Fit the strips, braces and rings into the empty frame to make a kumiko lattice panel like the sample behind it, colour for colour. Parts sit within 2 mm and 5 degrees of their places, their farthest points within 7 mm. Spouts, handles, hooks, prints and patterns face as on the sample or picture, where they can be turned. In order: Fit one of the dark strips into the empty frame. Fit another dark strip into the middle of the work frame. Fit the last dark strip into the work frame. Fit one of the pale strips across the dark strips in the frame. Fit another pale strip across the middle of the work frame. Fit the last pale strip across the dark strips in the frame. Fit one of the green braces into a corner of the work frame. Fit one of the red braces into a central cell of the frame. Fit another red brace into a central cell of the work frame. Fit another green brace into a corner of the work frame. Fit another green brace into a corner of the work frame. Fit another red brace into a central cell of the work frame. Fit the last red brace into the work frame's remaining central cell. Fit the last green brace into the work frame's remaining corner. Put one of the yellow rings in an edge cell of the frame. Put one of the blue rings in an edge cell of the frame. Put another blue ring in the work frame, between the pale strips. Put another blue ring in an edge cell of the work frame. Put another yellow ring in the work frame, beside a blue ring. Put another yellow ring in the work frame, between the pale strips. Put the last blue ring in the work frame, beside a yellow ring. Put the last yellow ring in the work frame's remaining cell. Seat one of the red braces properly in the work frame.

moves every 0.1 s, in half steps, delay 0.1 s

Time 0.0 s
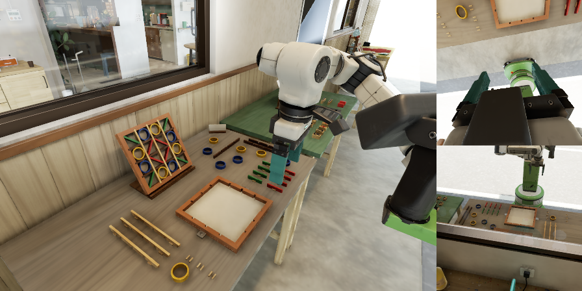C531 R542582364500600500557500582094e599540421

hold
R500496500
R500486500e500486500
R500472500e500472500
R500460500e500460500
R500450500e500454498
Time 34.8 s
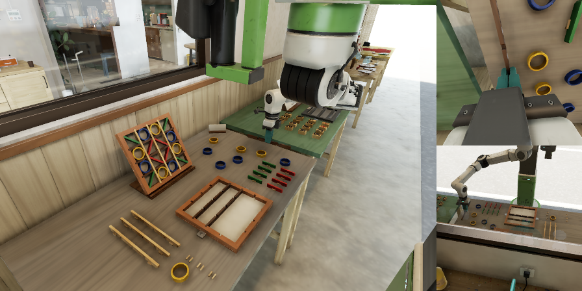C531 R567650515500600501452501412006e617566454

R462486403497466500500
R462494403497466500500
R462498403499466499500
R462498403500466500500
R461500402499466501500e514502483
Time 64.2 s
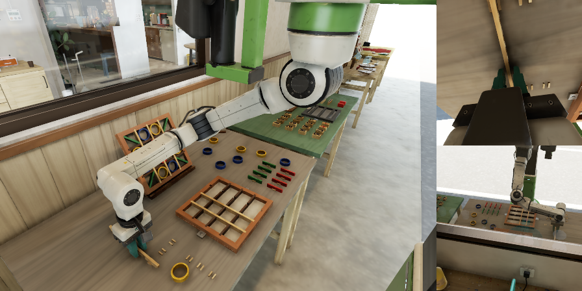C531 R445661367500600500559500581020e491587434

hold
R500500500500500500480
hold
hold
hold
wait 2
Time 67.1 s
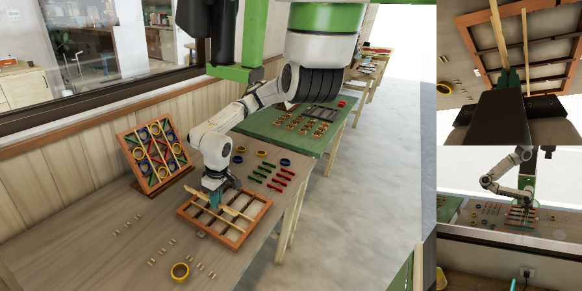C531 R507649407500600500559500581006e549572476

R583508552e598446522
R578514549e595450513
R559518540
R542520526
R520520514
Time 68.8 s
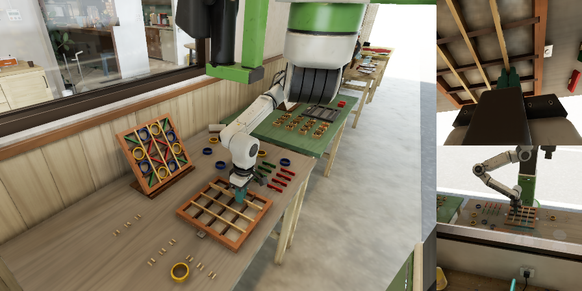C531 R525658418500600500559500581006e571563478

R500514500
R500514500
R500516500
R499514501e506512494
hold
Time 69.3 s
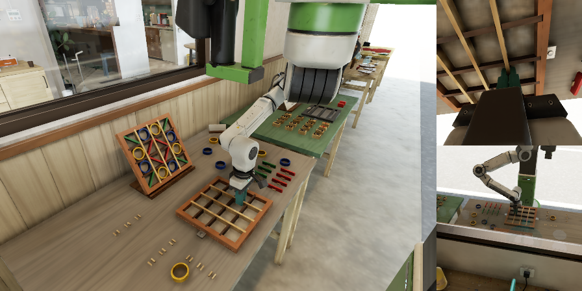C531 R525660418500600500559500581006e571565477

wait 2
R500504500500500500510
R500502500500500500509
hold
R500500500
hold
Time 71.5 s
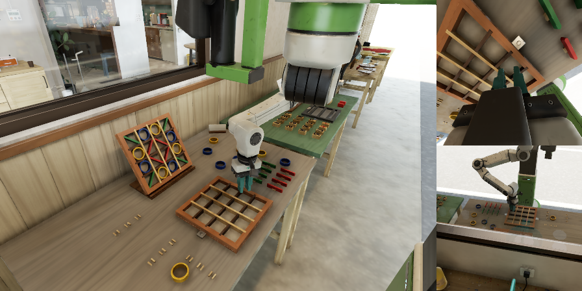C531 R529650426500600500596500527020e594564470

R507498515500538500500
R507500515500538500500
R507500515500538500500
R507500515500538500500e535516472
R507500515500538500500
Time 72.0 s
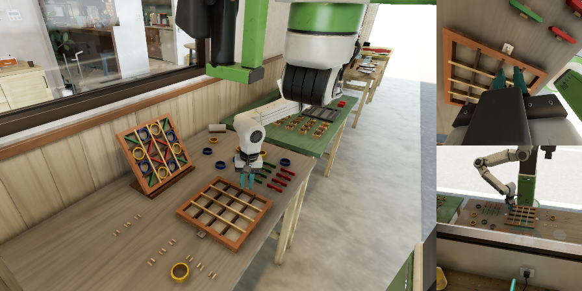C531 R531650429500600500600500496020e601566466

R509500514500538500500
R509500514500538500500
R507500515501536501500e526516470
R507500515501536501500
R507500515500538500500
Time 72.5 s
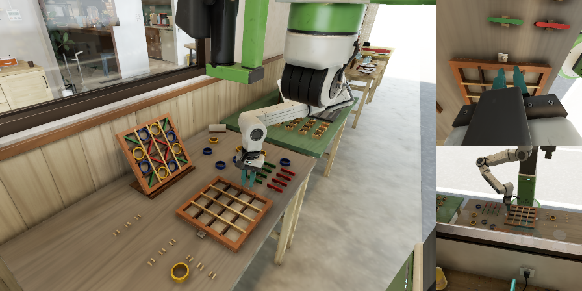C531 R533650434499600500591500458020e611571457

R507500515500538500500
R507498515500538500500e521516473
R509498514500538500500e518518470
R509500514500538500500e516518471
R507500515500538500500e515516473
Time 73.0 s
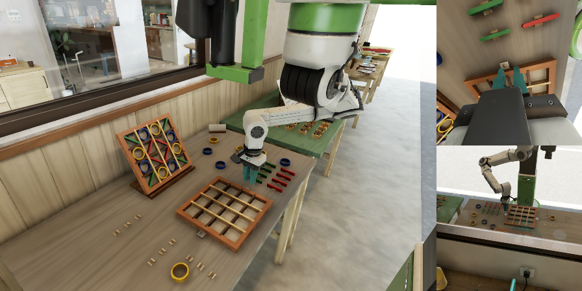C531 R535650437500600500573500432020e615574451

R507500515500538500500e514516474
R507500515500536500500e512516473
R507500515501536499500e512518473
R507500515501538499500
R507500515500538500500
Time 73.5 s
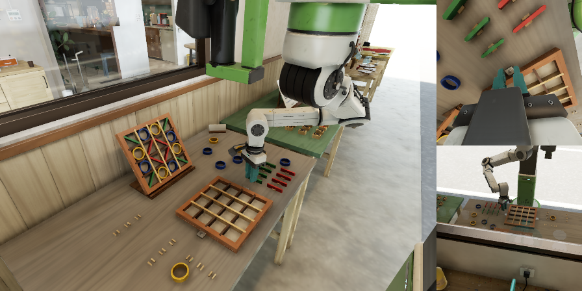C531 R537650442500600500542500409020e619579442

R510498515500538500500
R509498514500538500500e509518473
R507500515500538500500e506522473
R507500515500538500500e505520474
R507500515500536500500e504518476
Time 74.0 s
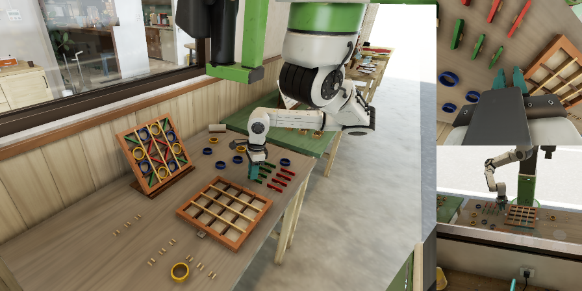C531 R539650446500600500511500401020e621583437

R507500515500538500500e502518474
R507500515500538500500e501518476
R509500514500538500500e501518476
R507500515500538500500e499518477
R507502515500536500500e498520479
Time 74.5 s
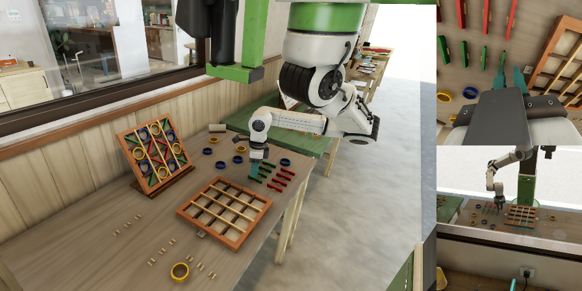C531 R542650450500600500473500404020e622588429

R507506515500536500500e497520477
R507508513501536499500e495522476
R506510511501532499500
R503514506500524500500
R502514504500514500500
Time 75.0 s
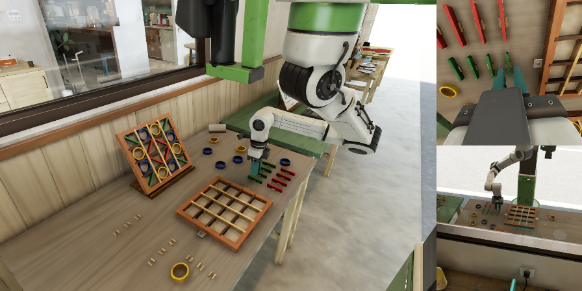C531 R543652453500600500446500416020e621593424

R500512500
R500508500
hold
hold
hold
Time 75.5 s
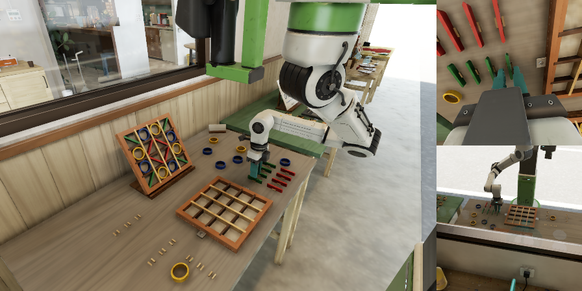C531 R543654454500600500441500419020e620594423

R500508500
R500516500
R500520497
R501520499
R500518500
R500514500
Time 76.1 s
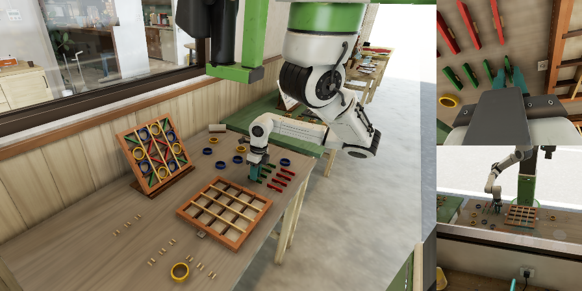C531 R543658454500600500441500419020e620595422

R500508500e498506493
R500504500
hold
R500500500500500500480
hold
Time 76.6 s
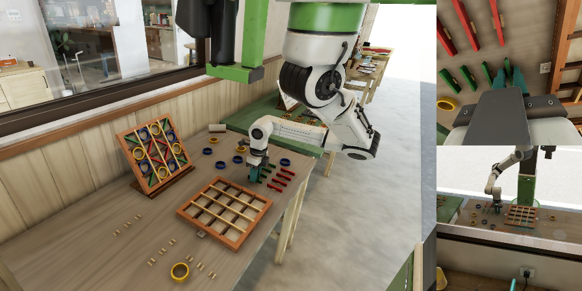C531 R543661454500600500441500419020e620596421

hold
hold
hold
hold
hold
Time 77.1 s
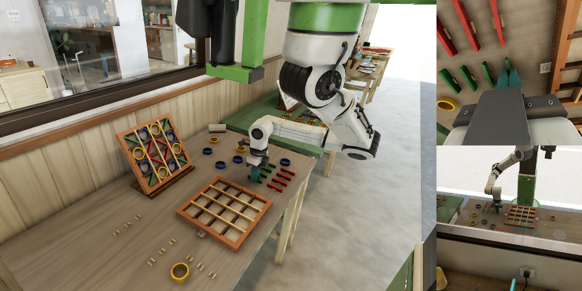C531 R543661454500600500441500419006e620596421

hold
R500474500
R500450497500498500500
R500448486500490500500e509484511
R498462473501480499500e509486508
R498474456500472497500e509484508
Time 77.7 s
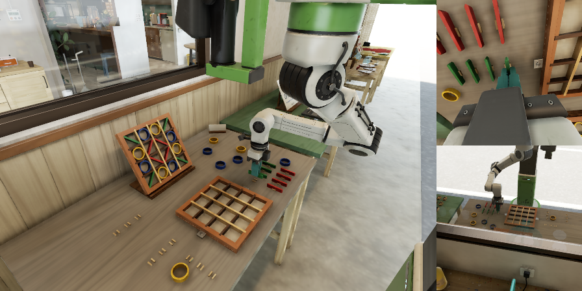C531 R543651451500600501447501415006e621593424

R497480445498468496500e509482511
R497488439498466496500e509484511
R497494439500466497500e505488513
R496498438500468497500e502490513
R496498438498468496500e499494516
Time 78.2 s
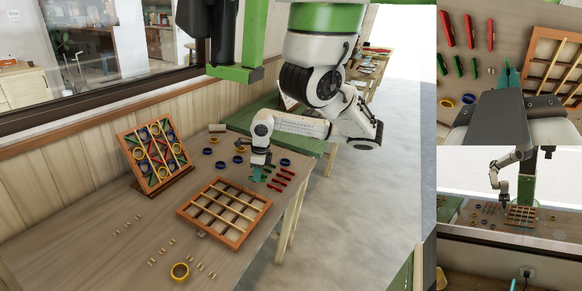C531 R542648437503600501472502404006e623589426

R497500439497466497500e493494519
R497504439497466497500e492498520
R497508439497466497500e486500520
R496512444498468496500
R498516456500474497500
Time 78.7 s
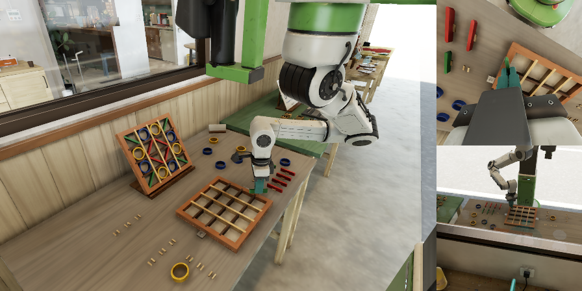C531 R541650419506600501506501400006e620588432

R499518472499480499500
R500516486499488499500
R498512496
R500508500
hold
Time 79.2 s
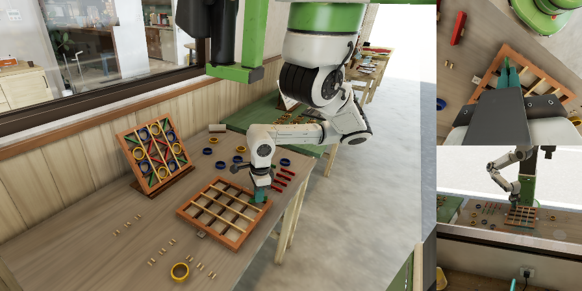C531 R541654415507600501516500401006e618589435

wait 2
R500500500
R500506500
R499510499
R496510499e497510494
R494508500500500503500e503506491
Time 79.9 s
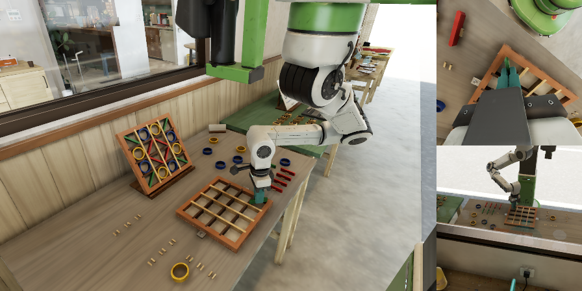C531 R541655415507600501516500401006e618589435

R497508500499500507500
R500510500499500510500
R503512500499500510500
R503512500499500507500
R500512500
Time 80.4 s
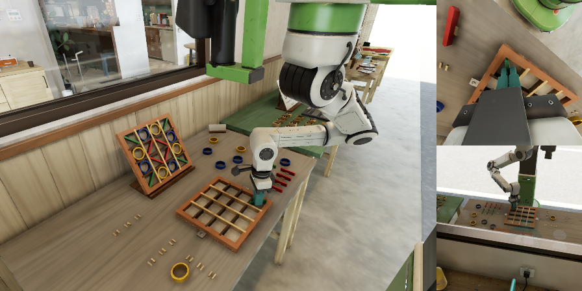C531 R541658415500600500516500401006e622587432

R500512500
R500512500
hold
R500506500
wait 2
R500504500500500500510
R500500500
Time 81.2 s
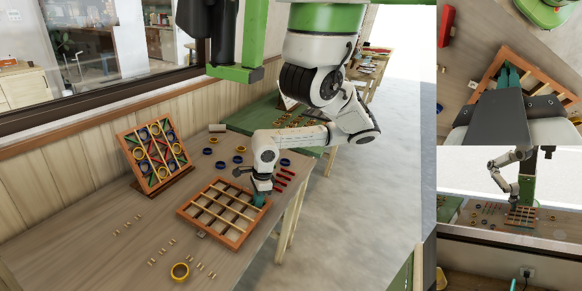C531 R541659415500600500515500401006e622587432

hold
hold
hold
R500496500
R500480500
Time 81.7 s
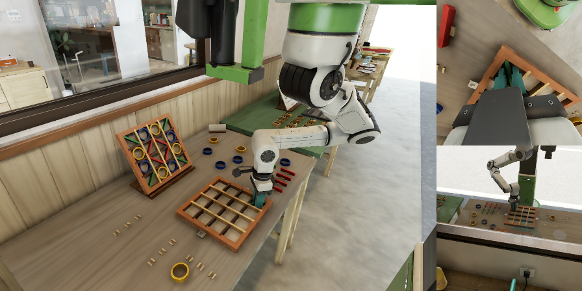C531 R541659415500600500515500401016e622587432

R501464501500502500504e506492497
R509464508500510500500e514490488
R516476518500518500500e522486480
R523484528500526500500e529480472
R529486536500532500500e535474467
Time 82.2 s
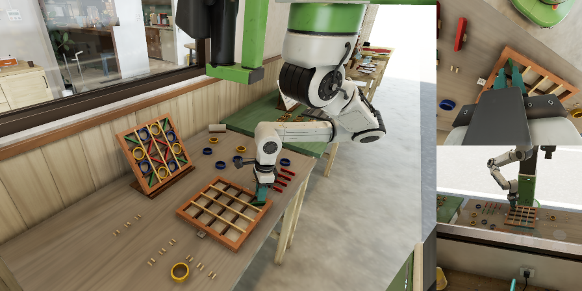C531 R544652419500600500504500400020e626583428

R535492539500534500500e536474462
R535496539500534500500e532478461
R534498540500534500500e526480461
R534500540500534500500e522484463
R534502540500532500500e519488463
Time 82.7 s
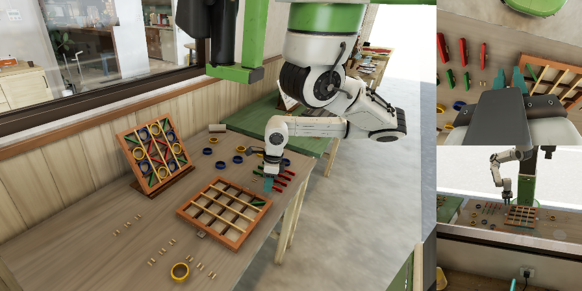C531 R552650429500600500475500403020e633578420

R534502540500532500500
R532504539500534500500
R531506535500534500500
R523508528500528500500
R516510518500520500500
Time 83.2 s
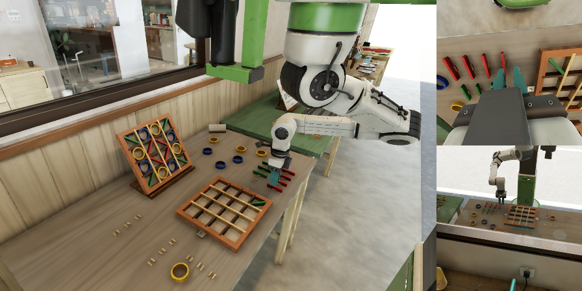C531 R561652438500600500447500415020e637576412

R507512510501510499500e498514484
R503512503e497510492
R500508500
R500502500500500500500
hold
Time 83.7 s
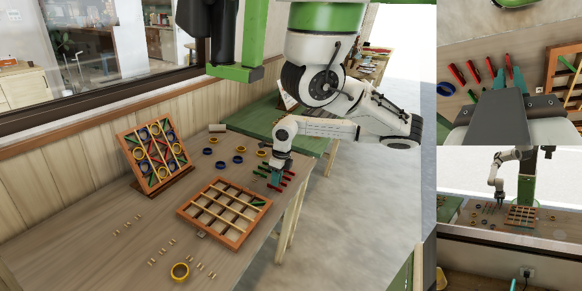C531 R562654440500600500441500419020e637578409

R500500500
R500502500
R500510500
R499516499
R499520499
R500520500
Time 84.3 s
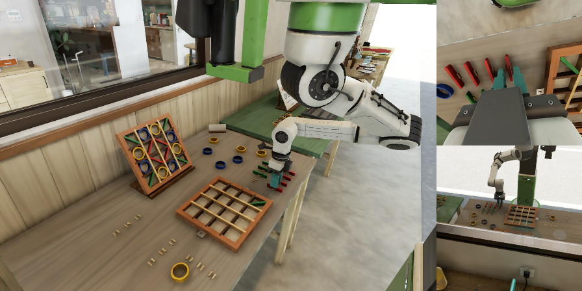C531 R562657440500600500442500419020e636578409

R501518499
R500514500
R500508500
hold
hold
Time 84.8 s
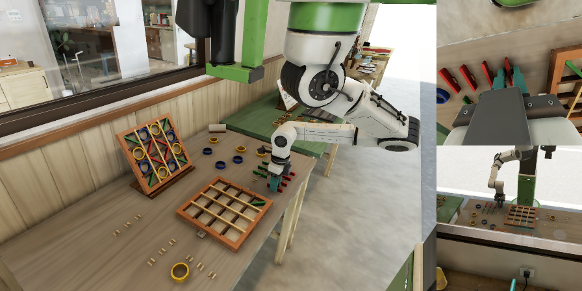C531 R562661440500600500441500419020e636580409

R500500500500500500480
hold
hold
hold
hold
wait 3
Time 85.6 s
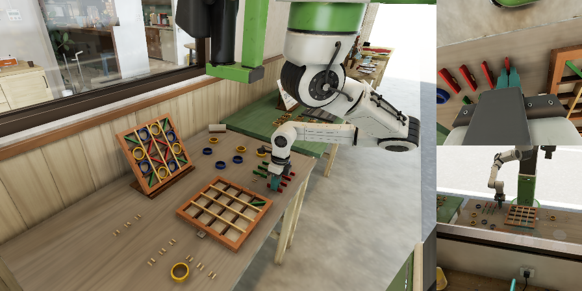C531 R562661440500600500442500419006e636580409

R500500500
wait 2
R500474500e506494497
R499450499e507486501
R484448493500492500500e502488518
R463460487500482497500e490502543
R439470477500472497500e469522564
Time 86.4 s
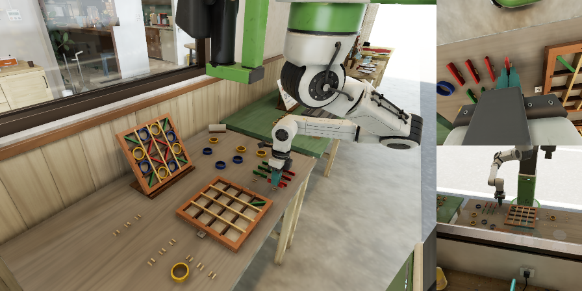C531 R561653440500600500443500418006e636578410

R423476471500468497500e452536576
R416486470500466497500e437546581
R416494470500466497500e424552580
R417498468500466497500e414550578
R416498467500466497500e402528600
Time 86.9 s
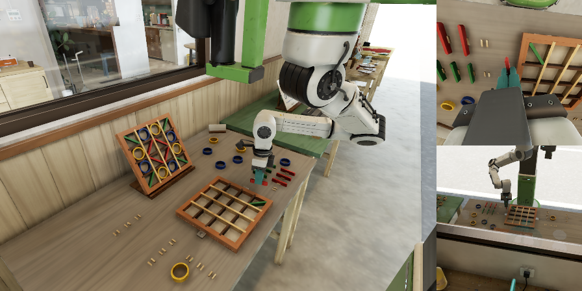C531 R541648433503600501469501405006e623587429

R416500470500468497500e387506616
R416504470497468497500e378500608
R419510469497466497500e376504584
R426514471499466499500
R441518477499472499500
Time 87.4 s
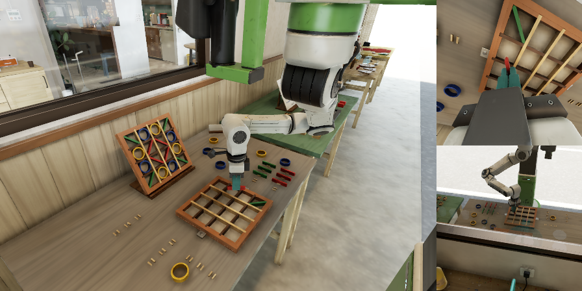C531 R517649424506600501503501400006e587592458

R460520484499480499500
R480518492500488500500
R494514497
R500508500
hold
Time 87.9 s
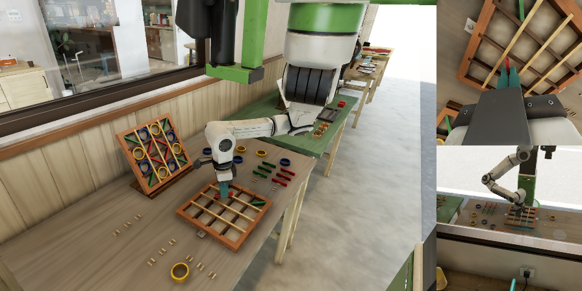C531 R510653421507600501516500401006e579594459

hold
hold
R500502500
R500506500
R500510500
R496510499
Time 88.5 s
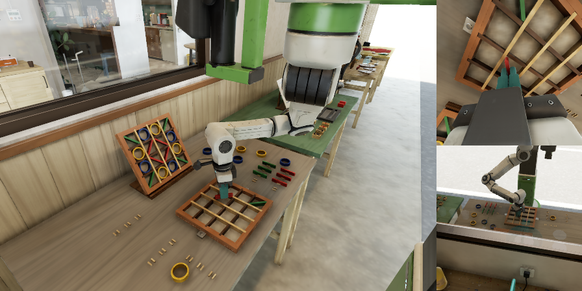C531 R510655421506600501516500401006e579594459

R496508499499500501500
R499508499499500504500
R500510500500500508500
R500510500499500510500
R501512499497500509500
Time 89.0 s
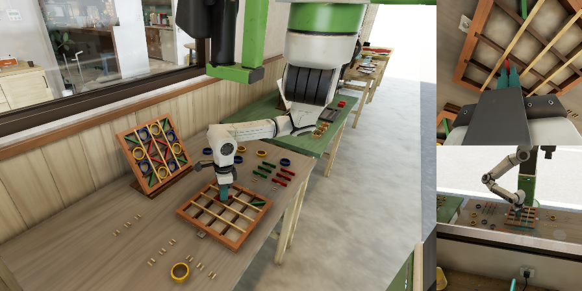C531 R509657421502600501515500401006e582594458

R500512500e515504490
R500512500
R500512500
R500510500
hold
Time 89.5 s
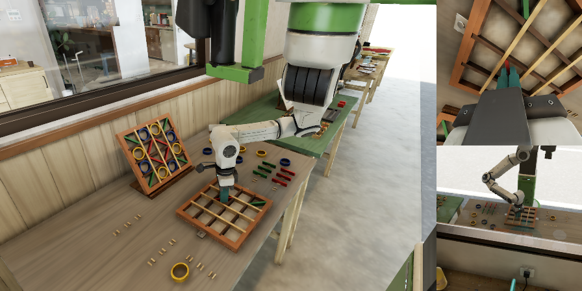C531 R510659421500600500516500401006e584594457

R500506500
hold
hold
R500504500500500500510
R500500500
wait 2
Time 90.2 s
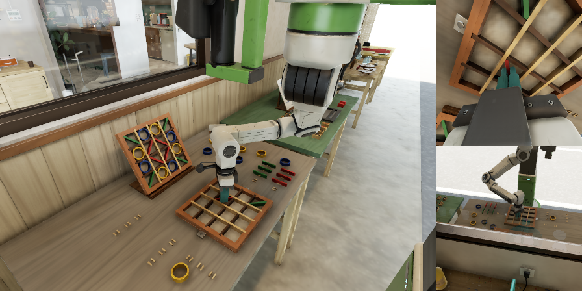C531 R510659421500600500516500401006e584594457

hold
hold
hold
R500496500
R500480500
R504464501500502500504
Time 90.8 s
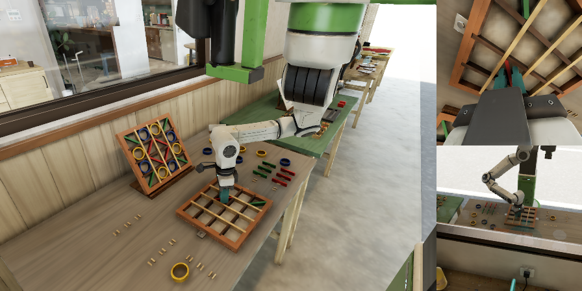C531 R510659421500600500516500401016e584594457

R521460509500510500500
R543466522500520500500e555478492
R567472534500526500500e589466479
R584480542501530499500e610452469
R594488546500534500500e616442456
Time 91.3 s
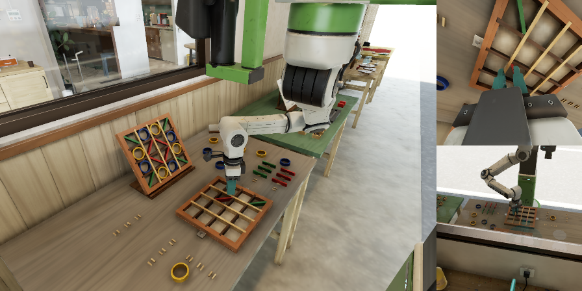C531 R520650426500600500500500400020e601586454

R597494546500534500500e615438446
R596496547500534500500e606436438
R594498546499534499500e594440430
R594502546499534499500e582444426
R594504546500532500500e570444426
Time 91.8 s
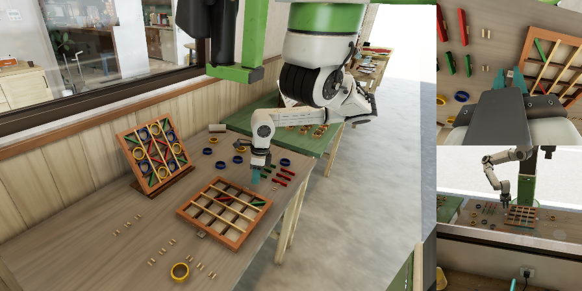C531 R543648437500600500472500404020e625573441

R593508544500532500500e559452426
R586514543500532500500e545466432
R566518532501528499500
R546520522501522499500
R523518511500512500500
